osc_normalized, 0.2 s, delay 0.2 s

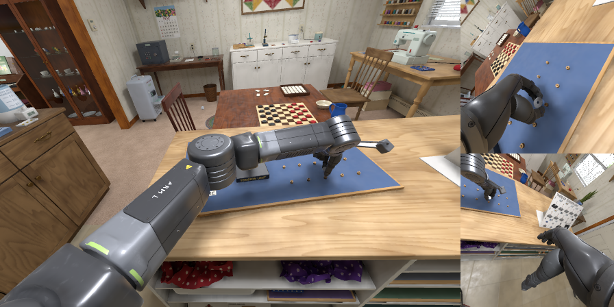R 429 -264 300, 0 0 -100, 100 0 0, 96, tips 15 -12 123, 21 106 124, 4 106 125, -13 107 122, -28 104 102. L 708 41 53, -1 0 -100, -99 -13 1, 18, tips 15 -31 124, 23 -63 125, 7 -65 124, -11 -43 56, -22 -42 51. Base. Head 31 29. Camera 161 52 492, 66 46 -60, 52 -85 -8

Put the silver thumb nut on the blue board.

[0.000, 0.000, 0.000, 0.000, 0.000, 0.000, -1.00, 0.000, 0.000, 0.000, 0.000, 0.000, 0.000, 0.000, 0.000, 0.000, 0.000, 0.000, 0.000, 0.000, 0.000, 0.000, -0.001, 0.003, 0.000, 0.000, 0.000, 0.000, 0.92, 0.000, 0.000, 0.000, 0.000, 0.000, 0.000, 0.000, 0.000, 0.000, 0.000, 0.000, 0.000, 0.000, 0.000, 0.000, 0.000, 0.000, 0.000, 0.000, 0.000]
